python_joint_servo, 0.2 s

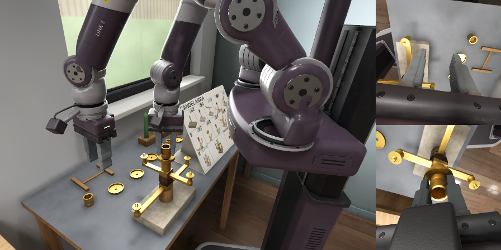R joints -45 25 33 94 -1 27 128, 327 77 227, 0 -1 -100, -99 -14 0, 28. L joints 0 44 -3 108 0 31 -119, 472 190 252, 0 0 -100, 88 -48 0, 40. Torso joints 816. Base. Camera 216 614 582, 8 -89 -44, -99 -12 5
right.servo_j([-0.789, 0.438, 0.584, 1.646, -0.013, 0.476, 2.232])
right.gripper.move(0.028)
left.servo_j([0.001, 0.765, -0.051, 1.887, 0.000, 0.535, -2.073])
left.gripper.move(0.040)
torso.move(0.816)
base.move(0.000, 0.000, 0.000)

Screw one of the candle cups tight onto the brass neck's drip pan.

right.servo_j([-0.789, 0.434, 0.586, 1.646, -0.005, 0.473, 2.701])
right.gripper.move(0.000)
